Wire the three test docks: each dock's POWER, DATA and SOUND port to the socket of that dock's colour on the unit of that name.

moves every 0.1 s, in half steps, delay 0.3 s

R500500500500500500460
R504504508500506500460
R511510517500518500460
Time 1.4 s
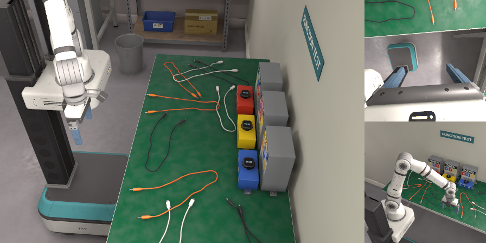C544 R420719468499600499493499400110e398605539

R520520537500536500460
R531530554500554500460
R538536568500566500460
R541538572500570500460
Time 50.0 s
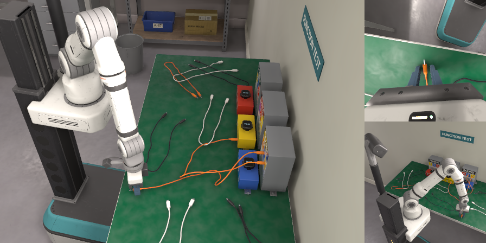C544 R460777451500600499483501599025e443632479

hold
hold
hold
hold
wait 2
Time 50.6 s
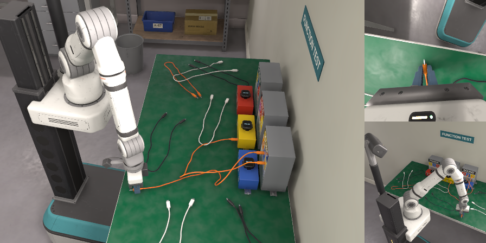C544 R460777451500600500483500599009e443632479

hold
R502486500500494500500
R508466501500484500500
R520440503500464500500
R536424504500446500500
R553430507500436502500
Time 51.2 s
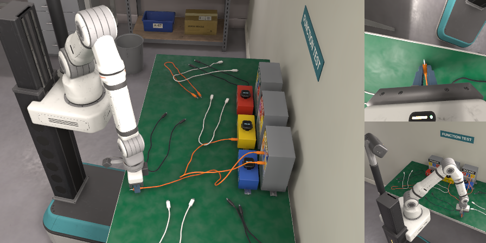C544 R461774451500600500478500597009e442629481

R563448508500430502500
R571468508500426500500
R575480507500426498500
R577486509502428500500
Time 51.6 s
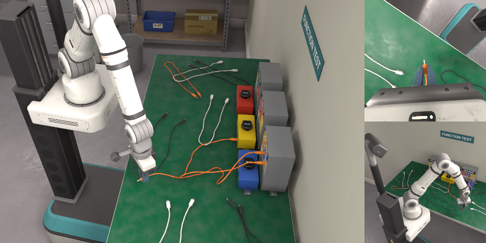C544 R471760452499600499437500578009e442622491

R579490509502428500500
R579492509500426500500
R577490509500426500500
R577488509500426498500
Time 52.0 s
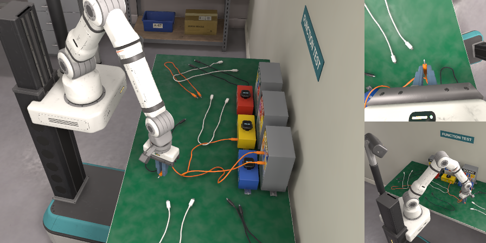C544 R487756454499600499406500533009e449624495

R577490509500428498500
R577492507500428500500
R577494509500426500500
R575498509500426500500
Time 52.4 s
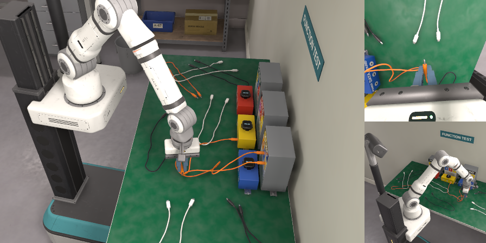C544 R504754456500600499402500478009e457627497

R573502507500426500500
R571508508500426500500
R567518508500428498500
R561538506500428498500
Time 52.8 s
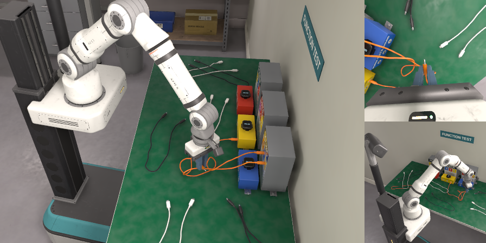C544 R520753458499600499428499430009e465633499

R554556505500432500500
R548566503500448500500
R542564501500464498500
R530550500500480498500
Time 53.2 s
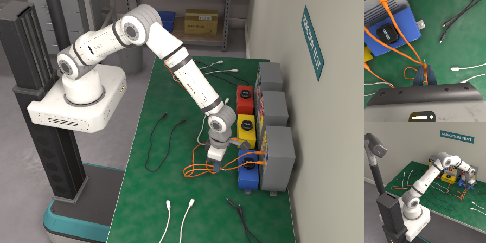C544 R534761459500600499474499403009e474644498

R520534499
R510516499
hold
hold
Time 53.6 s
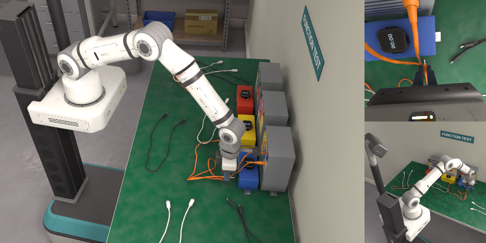C544 R541772459500600499491499400009e480654496

hold
hold
hold
hold
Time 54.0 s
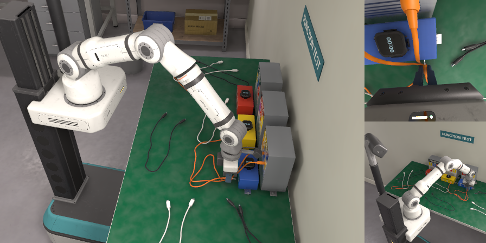C544 R542773459501600499491499400009e481655496

hold
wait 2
R506500500
R512500499
R512500499
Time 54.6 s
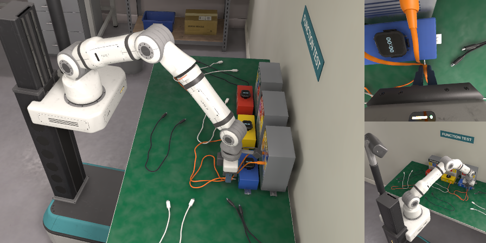C544 R542773459501600499491499400009e480655496

R510500499
R510498499
R510498499
R512498499
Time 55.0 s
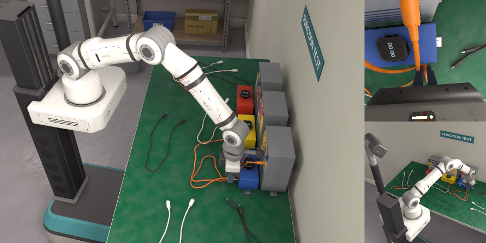C544 R544773459500600499491499400009e481656496

R512500497
R512500497500500498500
hold
R510500497500500498500
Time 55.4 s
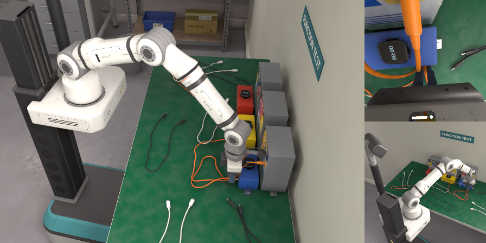C544 R545773459500600499491499400009e482658496

hold
R510500497
R518500497
R524500496500500496500
R522500497
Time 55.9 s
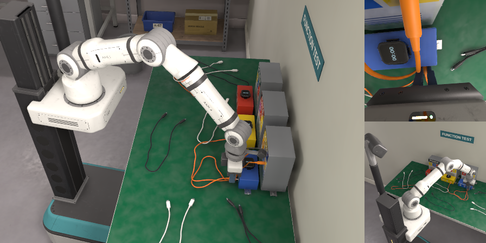C544 R545773459500600500491500400009e482658496

hold
hold
R522500497
R524500496
R526500496
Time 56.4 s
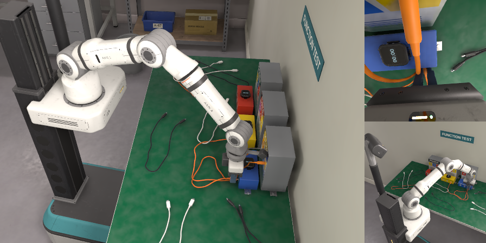C544 R546773458500600500491500400009e483659496

R528500496
R530500496498500494500
R532500496497500492500
hold
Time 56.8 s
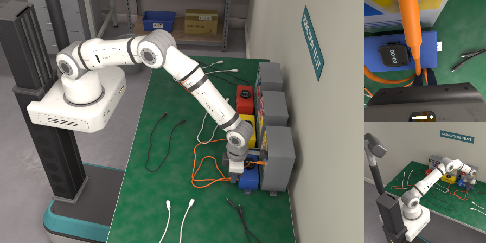C544 R546773458499600500491500400009e483660496

R528502496
R520500497
R510500499498502498500
R504500500498502500500
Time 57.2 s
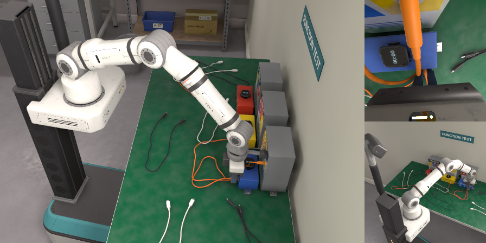C544 R547773458500600500492500400009e483660496

R502500500500500502500
hold
hold
R506500500500502500500
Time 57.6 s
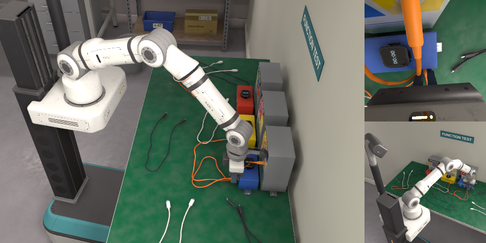C544 R547773458501600499492499400009e483658496

R510500499500502498500
R516500497
R520500497500500496500
R526500496
R528500496
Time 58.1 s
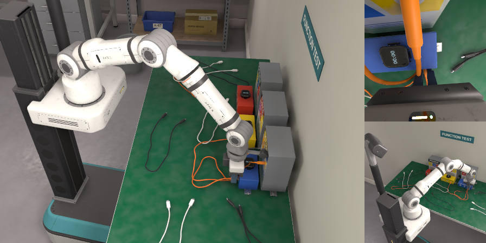C544 R547773458501600500491500400009e483659496

R530500496
hold
hold
R516500497498502496500
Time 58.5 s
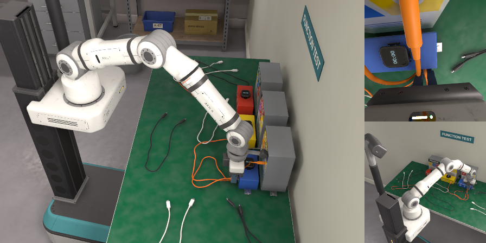C544 R547773458500600500492500400009e483660496

R504500500498502498500
R502500500
R502500500500500500500
hold
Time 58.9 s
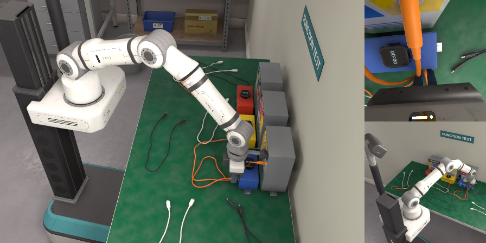C544 R547773458500600499491499400009e483659496

hold
hold
R500500500500500502510
R500500500500500502505
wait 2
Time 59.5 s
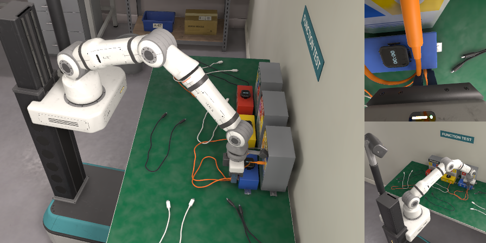C544 R547773458501600499492500400009e483658496

hold
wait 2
R498498500
R496498500
R494500500
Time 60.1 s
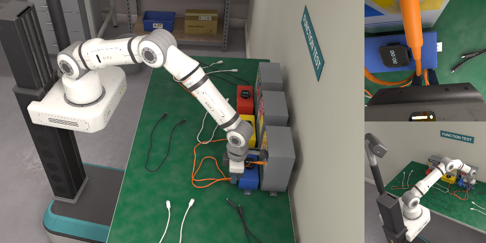C544 R546773458500600500492500400014e483659496

R492500501
hold
hold
R500500500500500500486
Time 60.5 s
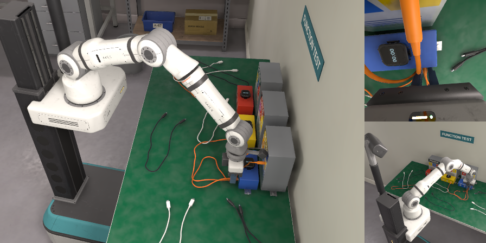C544 R545773458500600500492500400014e482658496

hold
hold
hold
hold
hold
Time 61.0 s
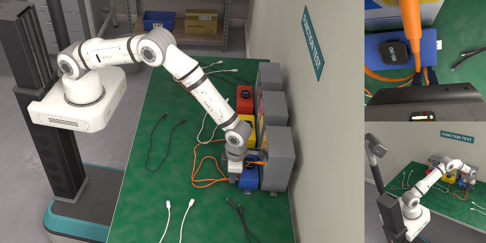C544 R545773458500600500492500400009e482658496

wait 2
R504500500500500498500
R508500499
R514500499500500496500
R518500499
R524502498
R528502496498500494500
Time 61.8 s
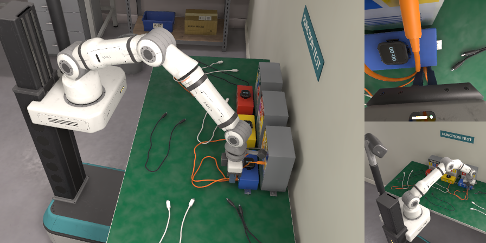C544 R545773458500600500492500400009e482658496

R528502496497500492500
hold
R518502499
R508500499498502496500
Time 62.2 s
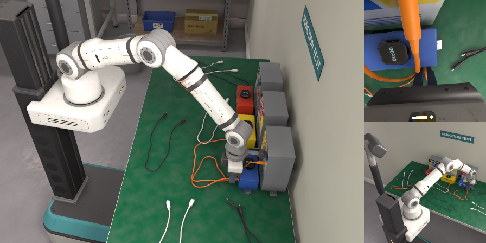C544 R545773458500600500492500400009e483659496

R504500500500500500500
R500500500500500500500
hold
hold
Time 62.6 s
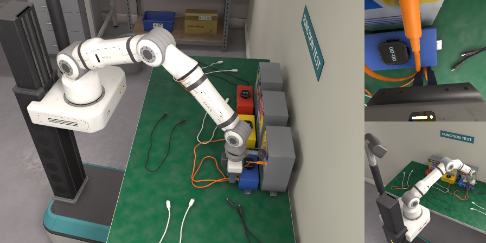C544 R545773458500600499491499400009e482658496

R506500500
R510500497500500498500
R516500497500500496500
R520500497
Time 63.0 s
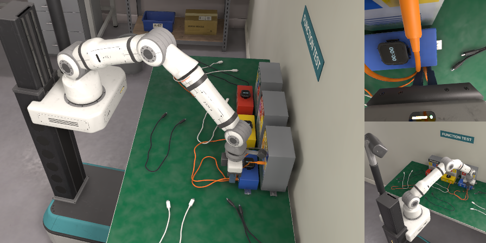C544 R545773458500600499491499400009e482658496

R524502496
R528502496498500494500
R530502496
hold
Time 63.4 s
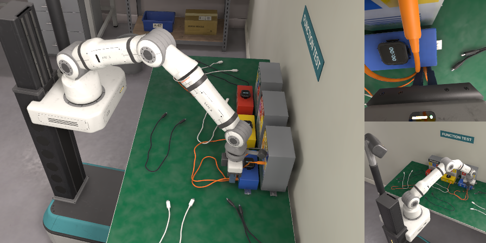C544 R545773458499600500491500400009e483659496

hold
hold
R518502497
R508500497498500496500
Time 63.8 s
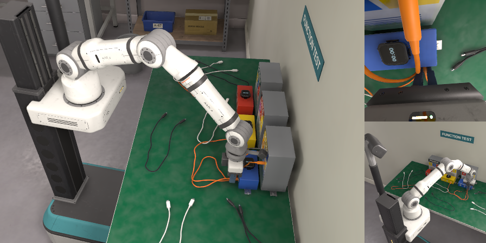C544 R545773458499600500491500400009e483659496

R502500500
R498500500500500500500
R496500500
hold
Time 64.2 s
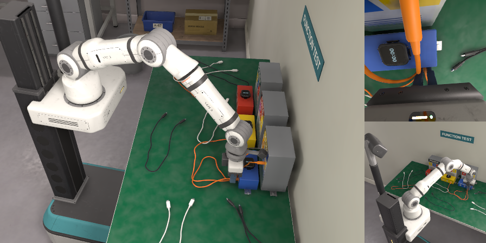C544 R546773458500600499491499400009e482658496

hold
R496500500500500500516
hold
hold
hold
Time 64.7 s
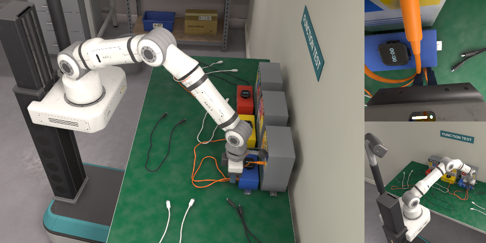C544 R545773458501600499492499400015e482657496

hold
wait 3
R506502498500500502493
R512504497500500502475
R512504499
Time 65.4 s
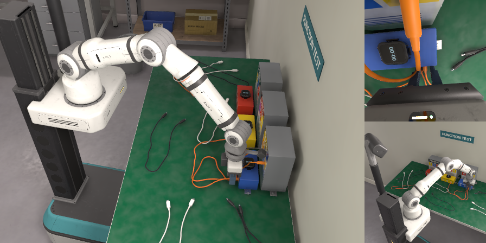C544 R545773458500600499491499400025e482657496

hold
hold
hold
hold
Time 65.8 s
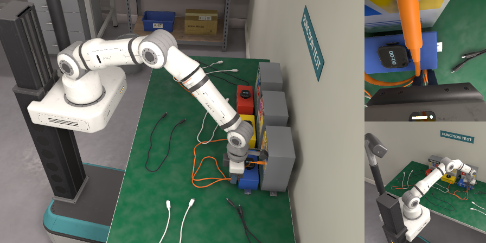C544 R546773458499600500492500400009e483660496

R510500497500502498500
R514500497500502496500
R518500497
R522500497498500494500
R528502494
R530502494
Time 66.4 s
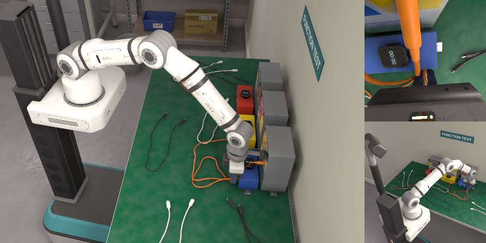C544 R546773458500600500491500400009e483660496

R532502494497500492500
R530502494
R522500497498500494500
R512500497498500498500
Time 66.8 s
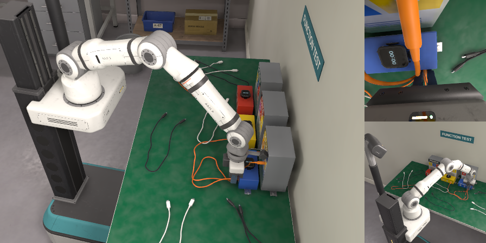C544 R546773458500600500491500400009e483660496

R508500497
R504500498500500500500
hold
hold
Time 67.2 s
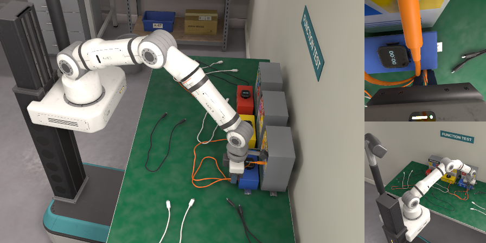C544 R546773458500600499492499400009e483659496

R508500497500502498500
R512500497500502496500
R516500497
R520500495498500496500
R526502494
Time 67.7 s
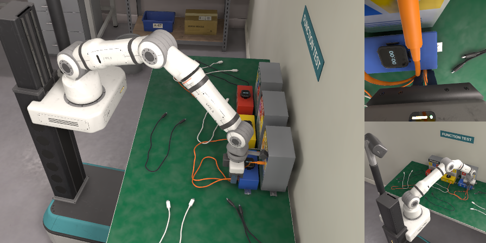C544 R546773458500600500491500400009e483660496

R528502494498500494500
R530502494497500488500
R528502494497502484500
R528502494
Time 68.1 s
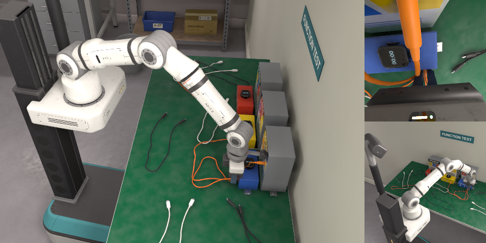C544 R546773458500600500492500400009e483660496

hold
R528500494498500496500
R528500494498500500500
R526500494498500502500
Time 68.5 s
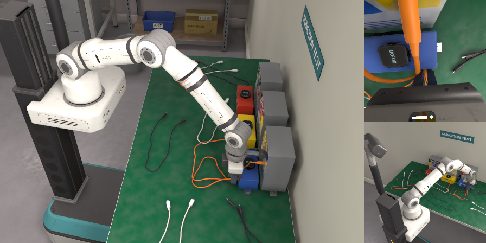C544 R546773458503600500491500400009e483659496

R526500494498502504500
hold
hold
R526502494500502494500
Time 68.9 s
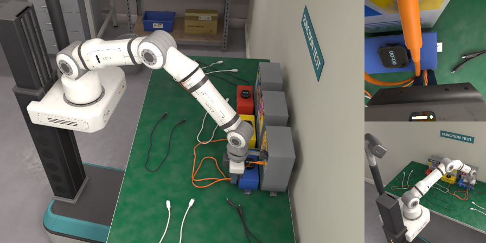C544 R547773458498600500492500400009e484661496

R528502494499502490500
R528502494497502490500
hold
hold
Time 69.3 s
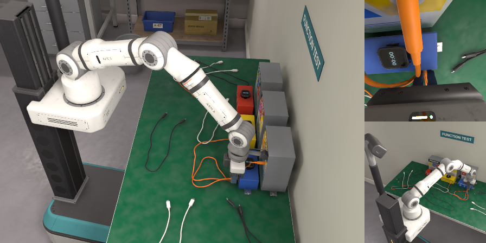C544 R547773458499600500491500400009e483661496

R528500494498500494500
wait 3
R530502494
R530502494497500492500
R530502494497500488500
R530502494497502484500
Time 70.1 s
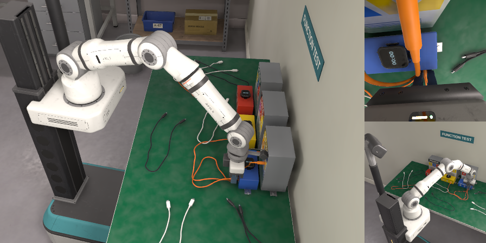C544 R547773458499600500491500400009e484661496

R528502494497502484500
hold
R528502494498500496500
R528500494498500500500
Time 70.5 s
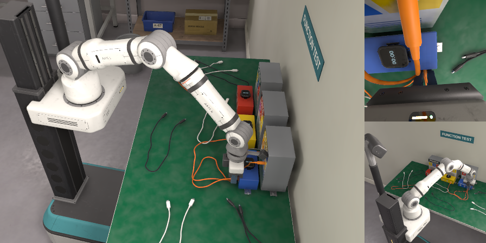C544 R547773458502600500491500400009e483659496

R528500494498500504500
R526500494498500504500
R528500494498502502500
R528500494498502498500
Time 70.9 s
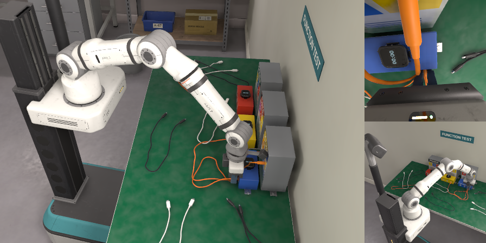C544 R547773458500600500492500400009e484661496

R528502494498502494500
R528502494497502490500
R528502494497502490500
hold
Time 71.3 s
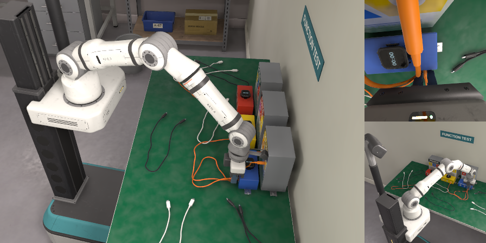C544 R547773458497600500492500400009e484661496

hold
R516502495498500496500
R504502498498500498510
R502502498500500500509
hold
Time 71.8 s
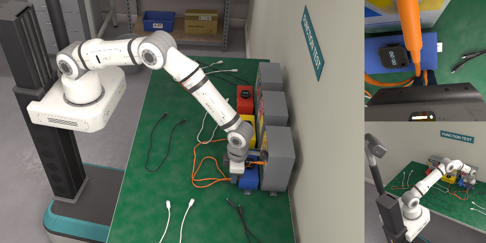C544 R547773458499600500491500400009e483660496

hold
hold
R502500500
hold
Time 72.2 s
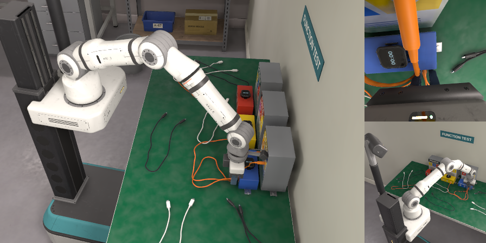C544 R546773458499600500492500400018e483660496

R502500502498502498500
R502500502498502498482
R502500500500500500500
R502500500
hold
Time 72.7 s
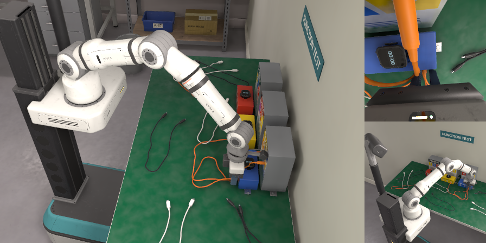C544 R546773458500600499491499400018e483659496

hold
hold
hold
hold
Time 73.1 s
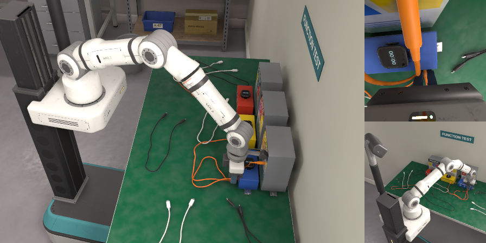C544 R546773458500600500491500400009e483659496

R506500498500500498500
R512500497500500496500
R516500497
R520500497498500496500
R526500494498500494500
R530500494
R530500494497500488500
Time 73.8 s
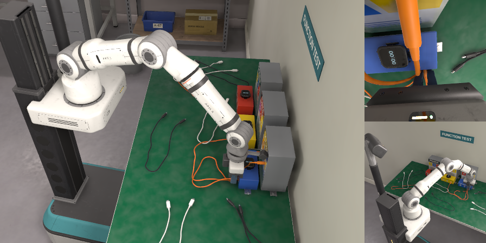C544 R546773458500600500492500400009e483660496

R530502494497502484500
hold
hold
R528500494498500494500
